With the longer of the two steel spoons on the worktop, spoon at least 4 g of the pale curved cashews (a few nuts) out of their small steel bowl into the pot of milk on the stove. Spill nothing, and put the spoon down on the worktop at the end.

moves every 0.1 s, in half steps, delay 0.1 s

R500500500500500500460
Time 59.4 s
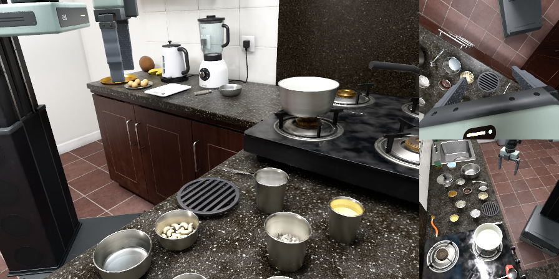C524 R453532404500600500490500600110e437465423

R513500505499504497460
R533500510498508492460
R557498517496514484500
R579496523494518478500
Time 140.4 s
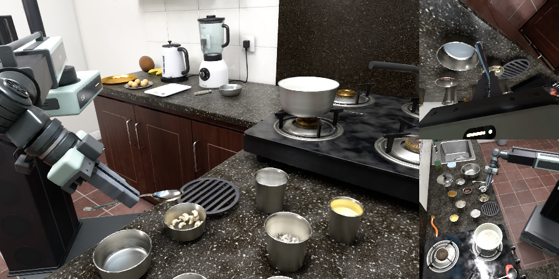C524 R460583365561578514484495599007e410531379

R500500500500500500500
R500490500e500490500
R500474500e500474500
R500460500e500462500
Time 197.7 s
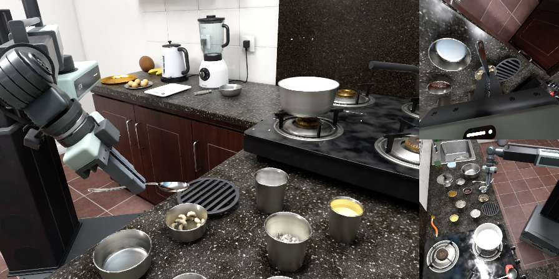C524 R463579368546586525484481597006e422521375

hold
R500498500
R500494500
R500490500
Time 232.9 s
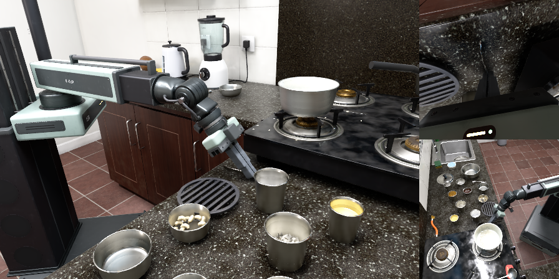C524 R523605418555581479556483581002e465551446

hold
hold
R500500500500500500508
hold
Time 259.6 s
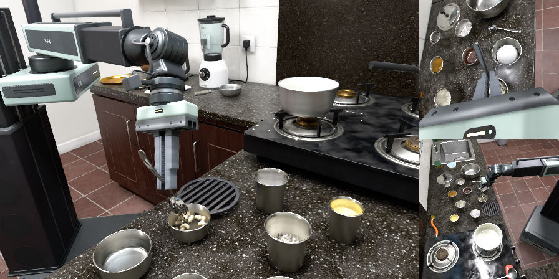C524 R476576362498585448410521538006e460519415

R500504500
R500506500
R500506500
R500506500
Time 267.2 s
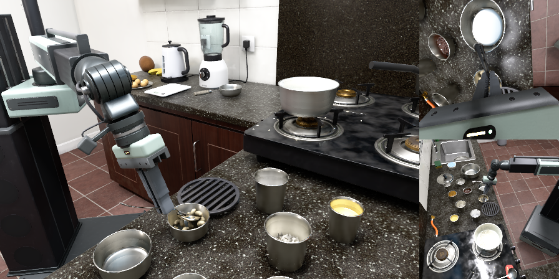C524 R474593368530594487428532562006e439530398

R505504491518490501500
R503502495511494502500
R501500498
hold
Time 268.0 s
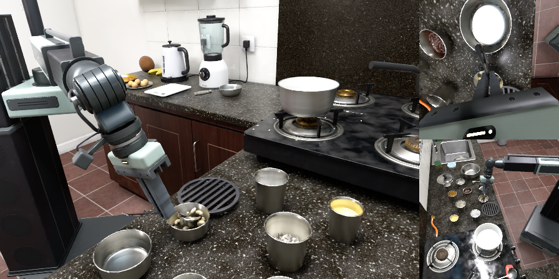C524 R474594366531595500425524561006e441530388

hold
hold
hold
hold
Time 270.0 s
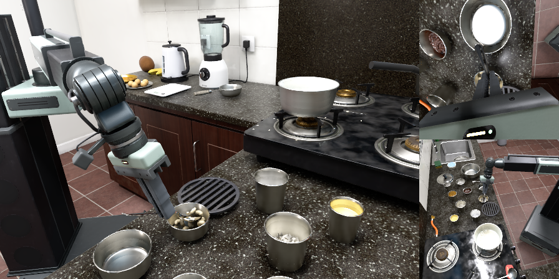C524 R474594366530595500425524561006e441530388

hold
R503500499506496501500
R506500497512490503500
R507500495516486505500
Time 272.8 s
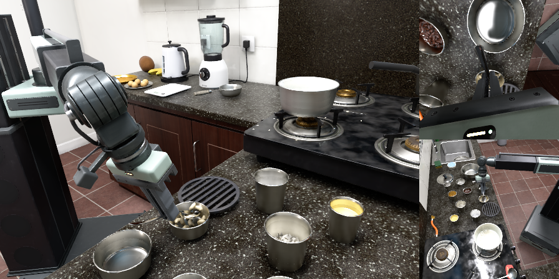C524 R476593364527594520416512554006e446530373

hold
R497498501503502499500
R497496501506504497500
R497494501505504496500
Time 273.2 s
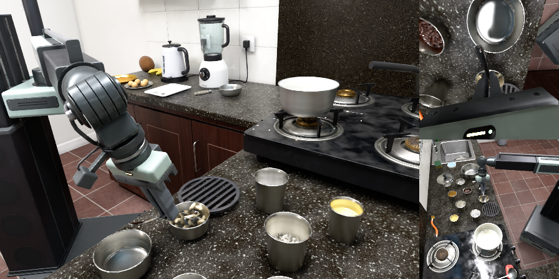C524 R476593364527594521417512554006e445530372

R496494500505504496500
R494494499505506496500
R495494497505506496500
R493494496503508495500
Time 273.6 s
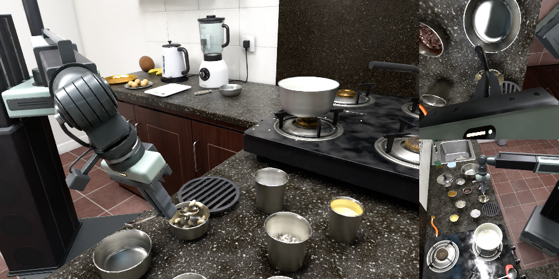C524 R475592364531592523419512558006e442530371

R491492495504510493500
R490490494507512492500
R490486494509514492500
R489484496510516490500
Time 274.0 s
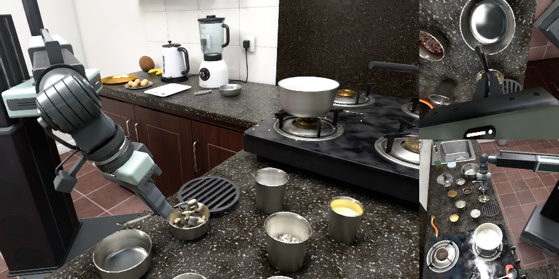C524 R473590363537590524424514564006e437530369

R486480496513518489500
R483478497516522488500
R487476499517524487500
R489478503516522488500
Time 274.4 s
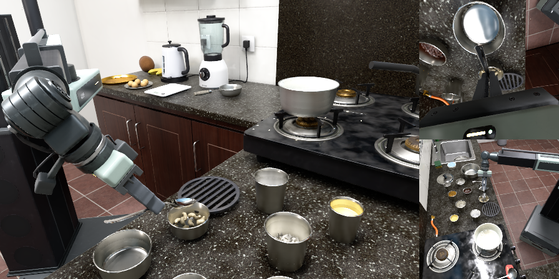C524 R470586362547584527435512575006e428530368

R491482504512518491500
R491484504510516494500
R493484505510516494500
R494484506510516494500
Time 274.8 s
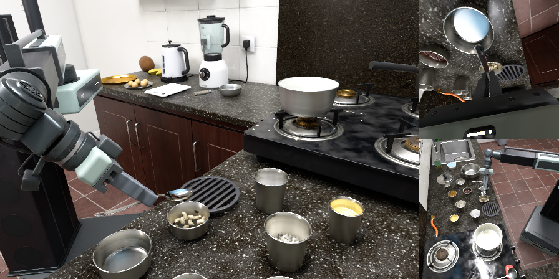C524 R468582363557578527448508585006e421530368

R495486509510518494500
R495486509510518494500
R495488509510516494500
R495492504506510497500
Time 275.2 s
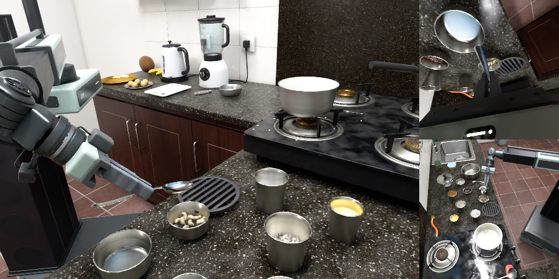C524 R467579365563573525460504592006e416530372

R497496501503504499500
hold
hold
R502494501e503494499
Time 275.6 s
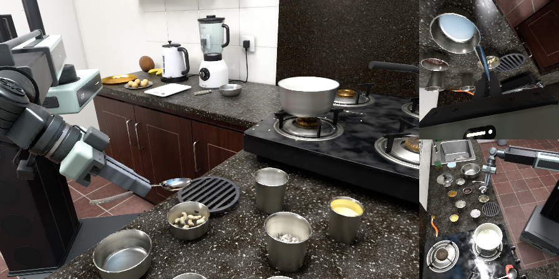C524 R466578365566571524465501594006e413530373

R502482501e502480501
R500466500e500466500
R500458500e500458500
R500460500e500460500
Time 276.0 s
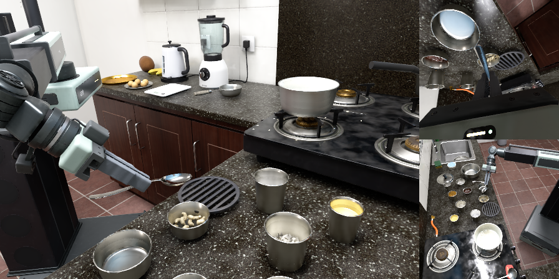C524 R467574365565572524465501594006e414526373

R500474500e500474500
hold
hold
hold
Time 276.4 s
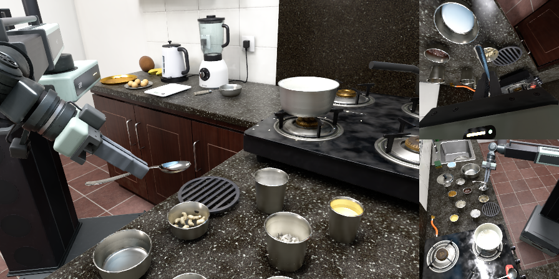C524 R466568365565572524465501594006e414520373

hold
R499506497494498503500
R500514496485496505500
R500522496477492508500
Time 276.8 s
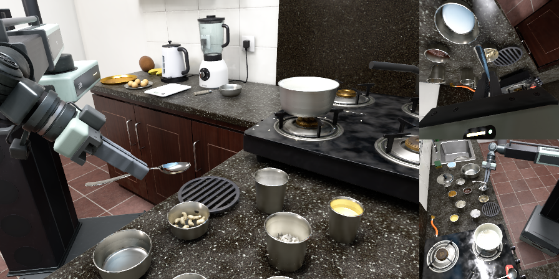C524 R466569365565573523464503593006e414520373

R499528495472490512500
R500528493470490513500
R501526494469492514500
R500524496469492514500
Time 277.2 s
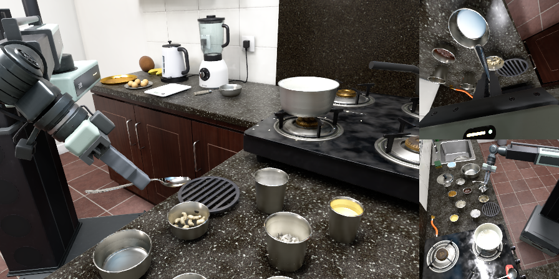C524 R466574364558581512457517589006e418520379

R501520498470492515500
R501516498470492515500
R503512499470492515500
R504510500470492515500
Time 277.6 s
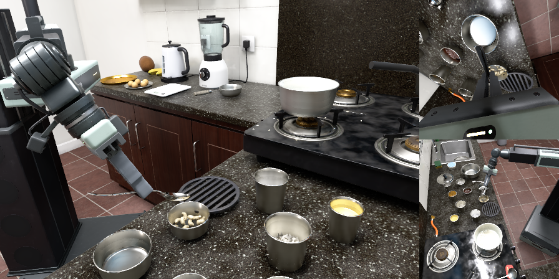C524 R467579363548588496449532580006e423520388

R504506500469494517500
R504502500469494517500
R505498503469494517500
R505494503469494517500
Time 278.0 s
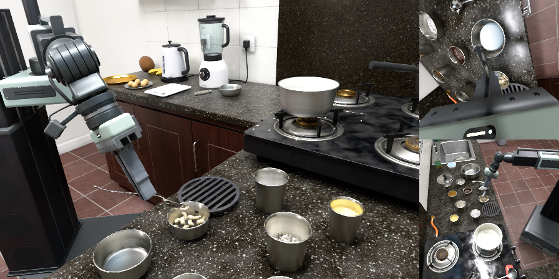C524 R468581363538590478440542568006e429520399

R507492504471494518500
R510492503475492520500
R511492502478492522500
R512492503479492525500
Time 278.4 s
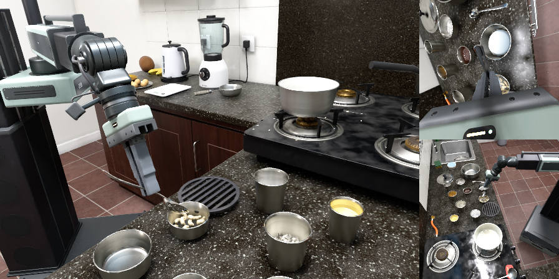C524 R469579364527588460430546555006e436520411

R514492504481490528500
R515492502483490529500
R515492502486492529500
R512492503490494525500
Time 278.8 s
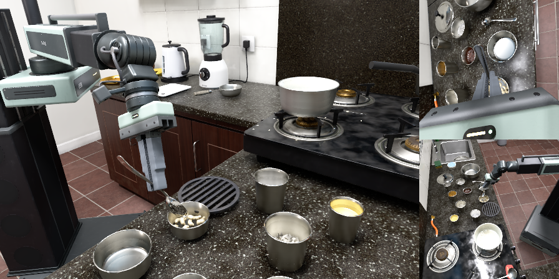C524 R472577364512585449418538543006e447520417

R511494502494496518500
R504496500498498508500
hold
R500500500500500500500
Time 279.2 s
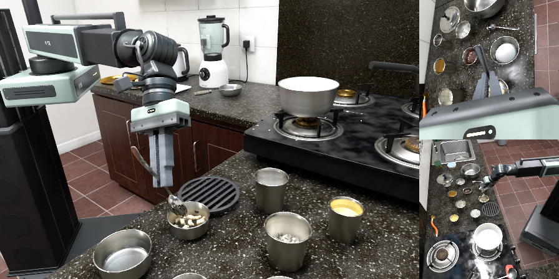C524 R474576364503583445412528539006e455520419

hold
hold
hold
hold
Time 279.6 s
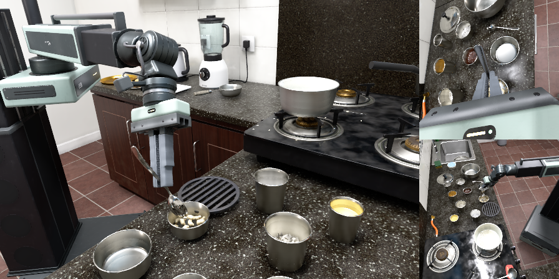C524 R474576364503583445412528539006e455520419

hold
R500502500
hold
R502504501
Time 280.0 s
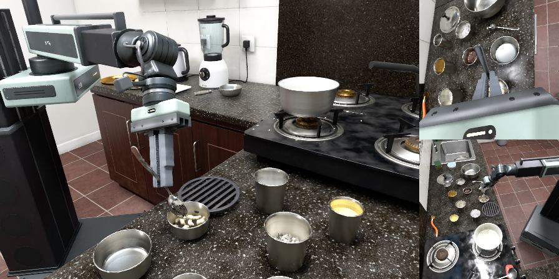C524 R474576364503583445412528539006e455521419

R502504501
R500506500
R498506499
R500506500
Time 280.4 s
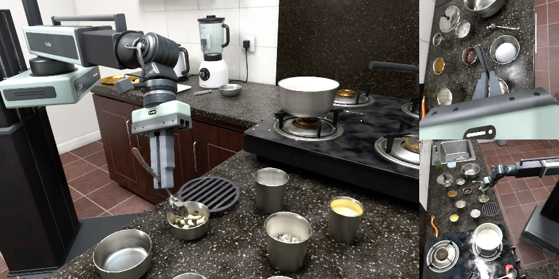C524 R475577364503583445412528539006e455522419

R500508500
R500510500
R500508500
R500508500
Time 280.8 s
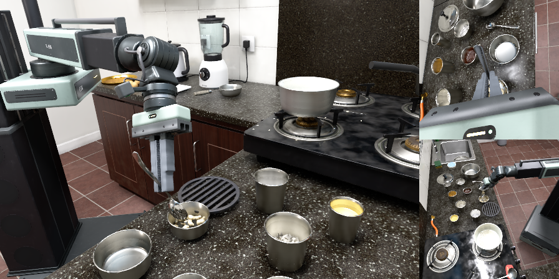C524 R474579364503583445412528539006e455523419

R500508500
R500510500
R500510500
R500510500
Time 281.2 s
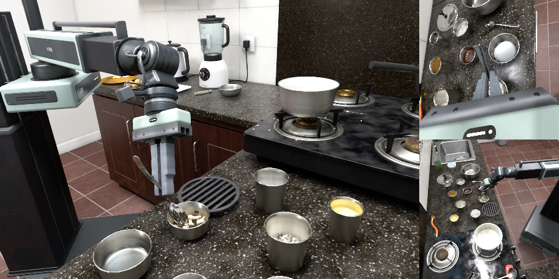C524 R474581364503583445412528539006e455525419

R500510500
R499510502
R499510502
R500510500
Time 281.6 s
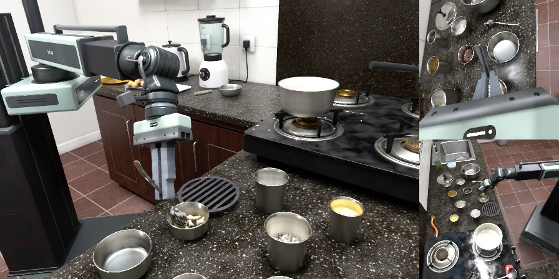C524 R474584364503583445412528539006e455528419

R500510500
R500508500
R500508500
R500508500
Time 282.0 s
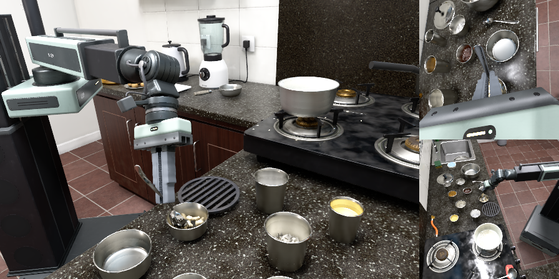C524 R474586364503583445412528539006e455530420

R500508500
R500500500
hold
hold
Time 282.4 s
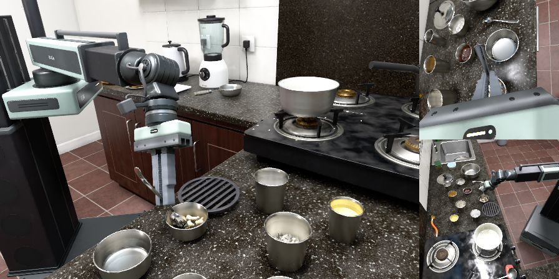C524 R474587365503583444412529539006e455531420

hold
hold
hold
hold
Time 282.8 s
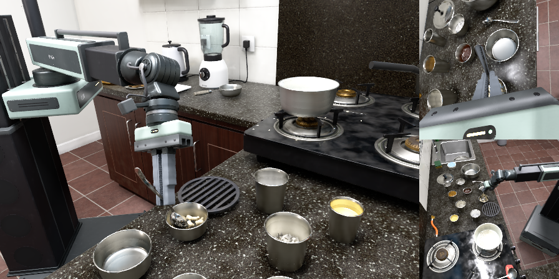C524 R474587364503583445412528539006e455531419

hold
hold
hold
hold
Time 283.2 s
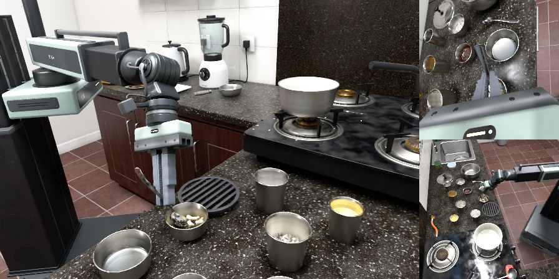C524 R474587364503583445412528539006e455531419

hold
hold
hold
hold
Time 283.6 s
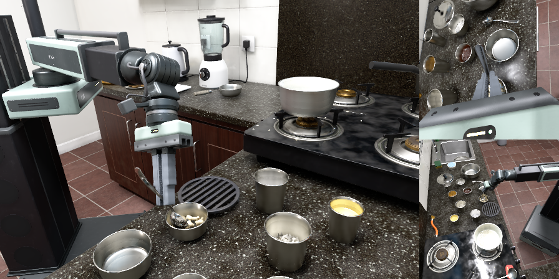C524 R474587364503583445412528539006e455531420

hold
hold
hold
hold
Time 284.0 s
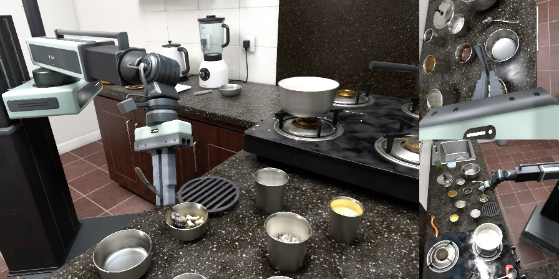C524 R474587364503583445412528539006e455531420

hold
hold
R502500504
R502500508501500503500
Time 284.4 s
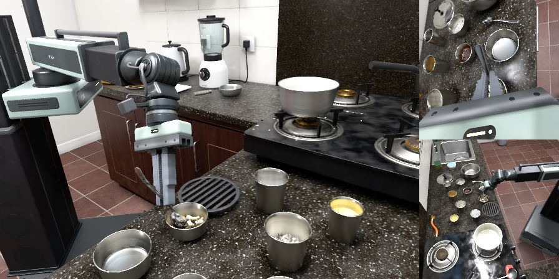C524 R474587364503583445412528539006e455531420

R504500509
R503502506501500503500
R503502506
hold
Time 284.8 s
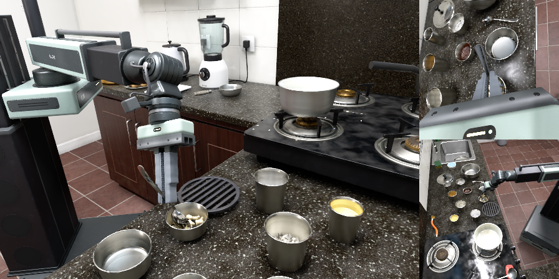C524 R475587366501583445412527539006e456531421

R502502504503500502500
hold
hold
hold
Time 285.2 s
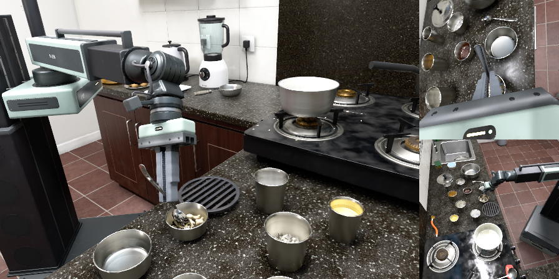C524 R475587367501584446412526539006e457530421

hold
hold
hold
hold
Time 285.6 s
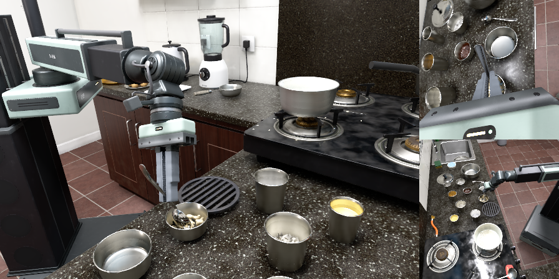C524 R475587367501584445412526539006e457530421

hold
hold
hold
hold
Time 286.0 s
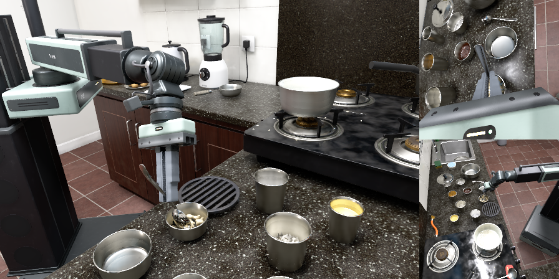C524 R475587367501584445412526539006e457530421

hold
hold
hold
hold
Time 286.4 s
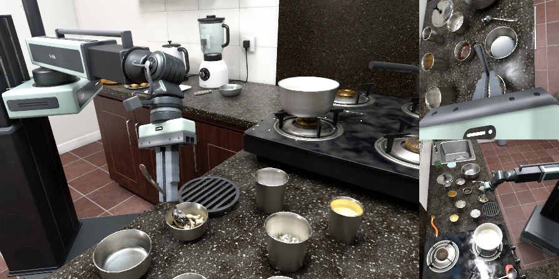C524 R475587367501584445412526539006e457530421

hold
hold
hold
hold
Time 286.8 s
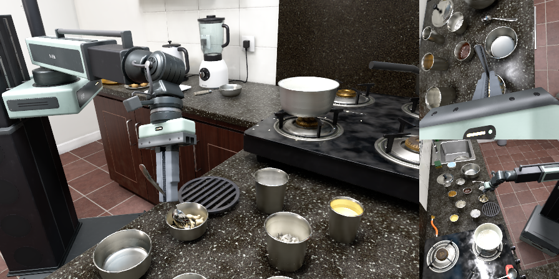C524 R475587367501584446412526539006e457530421

hold
hold
hold
hold
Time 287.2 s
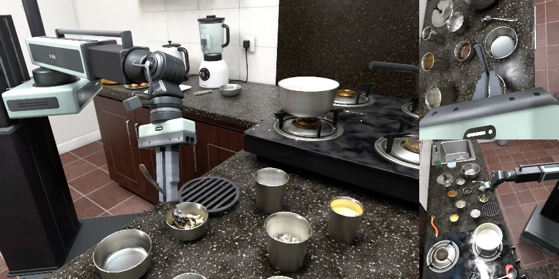C524 R475587367501584446412526539006e457530421

hold
R502504504502496501500
R505504507
R506504510503498499500
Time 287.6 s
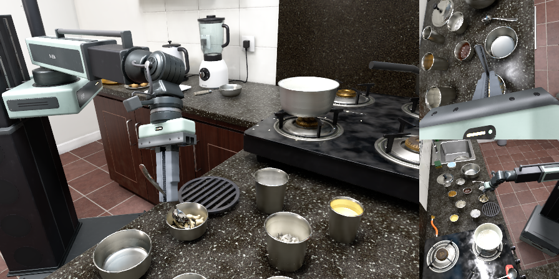C524 R476587367501584446411526538006e457530421

R504506509
R503506511
R505506512503498499500
R506506513
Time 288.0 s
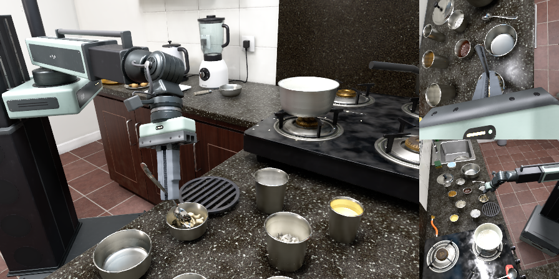C524 R476587369502584445412527538006e457531423

R506506513503500499500
R506506513
R505504512504500500500
R505504512
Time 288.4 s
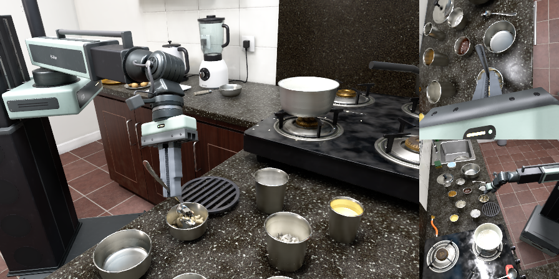C524 R477587372504584445412529538006e456531426

R503504511
R504506509503500499500
R501506505505500496500
R495510504509502484500
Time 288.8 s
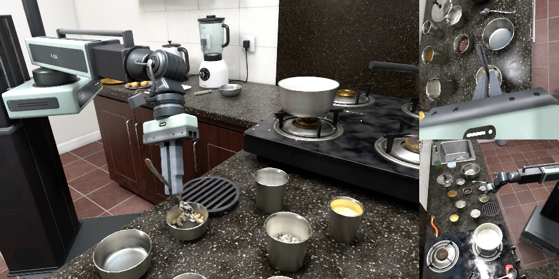C524 R477587374504584446412529538006e456531427

R487512499512506475500
R484512495518508473500
R486512492521508475500
R489510491522506478500
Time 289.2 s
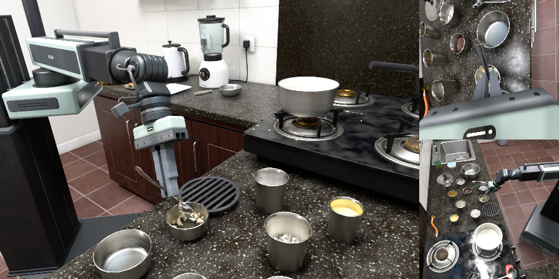C524 R475589374516587453419539544006e447531424

R491510492523506481500
R493510492526506483500
R494510490530502485500
R494508490530500487500
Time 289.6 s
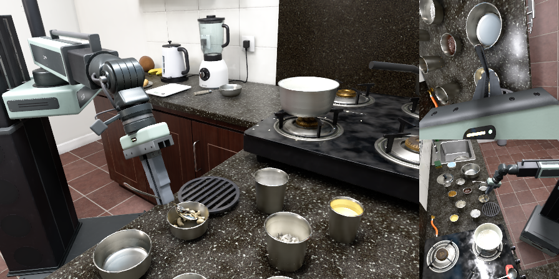C524 R473591372528590467428542555006e439531414

R497508489530498492500
R501508487532492497500
R505506484532486500500
R507504488527486502500
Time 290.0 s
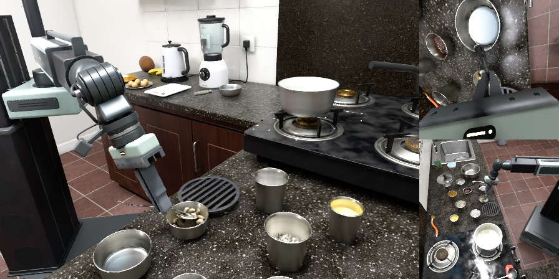C524 R472593369534593489429533563006e436531398

R508502491520486505500
R507500492515486506500
R507500492513488505500
R506498494513490501500
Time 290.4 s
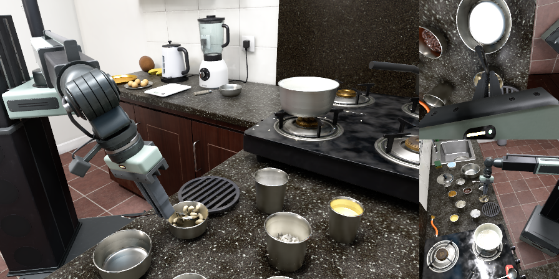C524 R474594367531595509422520559006e440531383

R503496495514492499500
R502494497512496500500
R501494498507498500500
hold
